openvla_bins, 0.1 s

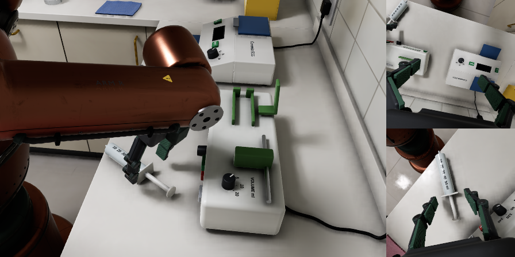R -88 66 676, -24 60 77, 64 -49 58, 72. L 23 -353 763, -2 75 66, 10 -65 75, 138. Camera 549, 2 -75 -66

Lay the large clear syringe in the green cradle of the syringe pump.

127 133 132 128 128 128 132 128 128 128 128 128 128 255
